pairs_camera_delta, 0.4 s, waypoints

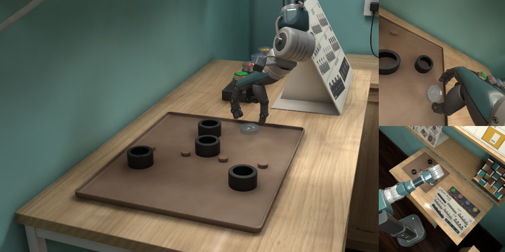R 152 -25 1196, 2 92 39, -71 -26 65, 58, tips 15 10 125, 24 83 126, 7 83 125, -10 40 66, -21 39 60. Base. Camera 494, -3 -92 -39

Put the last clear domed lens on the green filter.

position x=+0 y=+24 z=+11 grip=+1 thumb thumb_x=+0 thumb_y=-1 thumb_z=+0 index index_x=+0 index_y=+0 index_z=+0 middle middle_x=+0 middle_y=+0 middle_z=+0 ring ring_x=+0 ring_y=+0 ring_z=-1 little little_x=+0 little_y=+0 little_z=+0 | base forward=+0 left=+0 turn_left=+0.0
